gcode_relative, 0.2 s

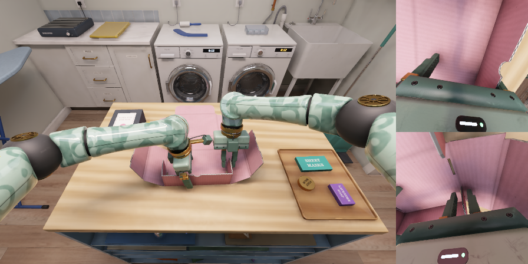R 463 -108 35, -33 -1 -94, 1 -100 0, 24. L 445 29 17, 0 -18 -98, -100 -1 0, 102. Base. Head 0 47. Camera 130 0 554, 68 0 -73, 0 -100 0

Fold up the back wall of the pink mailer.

T1 G91 G1 X1.8 Y0.4 Z12.1 A0.0 B0.0 C0.0 S26.7
T2 G91 G1 X2.8 Y0.4 Z0.1
